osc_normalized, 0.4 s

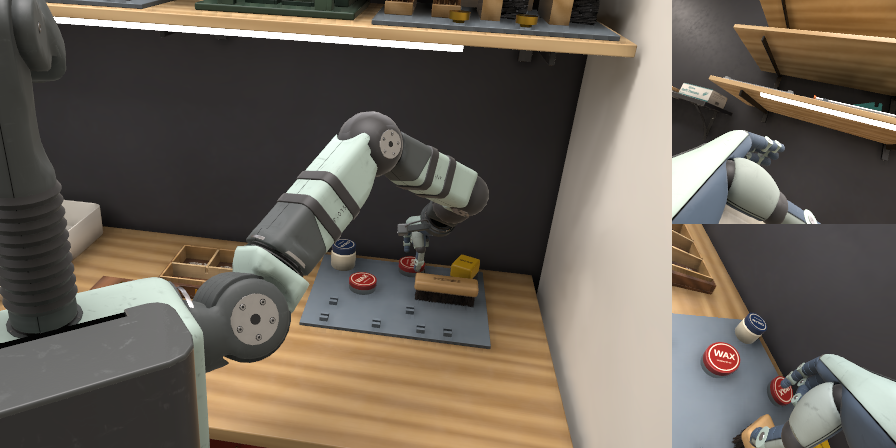R 320 -684 905, 11 1 -99, 94 -32 10, 35, tips 12 7 104, 12 72 105, 5 36 62, -8 34 55. L 541 139 1187, 17 -97 -14, -91 -10 -41, 81, tips 13 10 103, 18 -89 104, 3 -89 105, -11 -90 102. Base. Camera -529 33 1496, 76 -48 -43, -52 -86 4

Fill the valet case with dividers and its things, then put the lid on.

[-0.226, -0.366, -0.113, 0.392, -0.065, -0.466, 0.15, 0.000, 0.000, 0.000, 0.000, 0.000, 0.000, 0.000, 0.000, 0.000, 0.000, 0.000, 0.000, 0.000, -0.004, 0.000, 0.000, 0.000, 0.000, -1.00, 0.000, 0.000, 0.000, 0.000, 0.000, 0.000, 0.000, 0.000, 0.000, 0.000, 0.000, 0.000, 0.000, 0.000, 0.000]
